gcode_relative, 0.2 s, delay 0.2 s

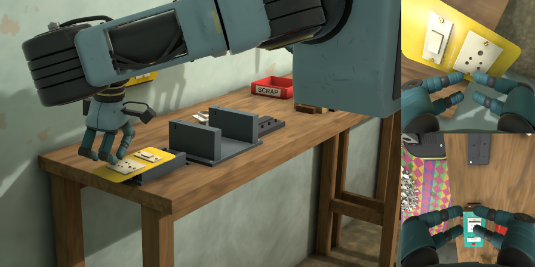R 394 -432 144, 0 0 -100, 100 0 0, 14, tips 19 -15 109, 19 15 109, -19 15 109, -19 -15 110. L 493 155 26, 11 -3 -99, -34 94 -6, 13, tips 19 15 109, 19 -14 109, -19 -15 109, -19 14 109. Base. Camera -313 898 434, 59 -75 -31, -79 -62 0

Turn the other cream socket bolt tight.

T1 G91 G1 X0.0 Y0.0 Z0.0 A0.0 B0.0 C0.0 S13.4
T2 G91 G1 X0.0 Y0.0 Z0.0 A0.0 B0.0 C0.0 S4.5
T2 M100 (thumb) 0.0 -3.9 -0.1
T2 M100 (index) 0.0 4.6 -0.2
T2 M100 (middle) 0.0 4.5 0.0
T2 M100 (ring) 0.0 -4.9 -0.1
